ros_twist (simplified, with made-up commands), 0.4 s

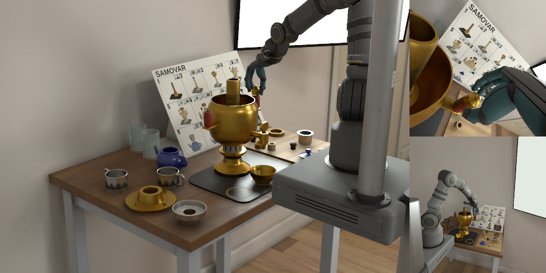R 494 -158 236, 0 0 -100, 97 -25 0, 33, tips 12 17 104, 21 63 105, 6 62 105. Base. Camera -581 1220 730, 64 -68 -35, -73 -68 -1

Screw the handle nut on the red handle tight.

twist: {linear: {x: 0.002, y: 0.004, z: -0.002}, angular: {x: 0.00, y: 0.01, z: 1.00}}
gripper: {position: 0.034}
thumb: {thumb_x: 0.000, thumb_y: 0.000, thumb_z: 0.000}
index: {index_x: 0.000, index_y: 0.000, index_z: 0.000}
middle: {middle_x: 0.000, middle_y: 0.000, middle_z: 0.000}
cmd_vel: {linear: {x: 0.000, y: 0.000}, angular: {z: 0.000}}
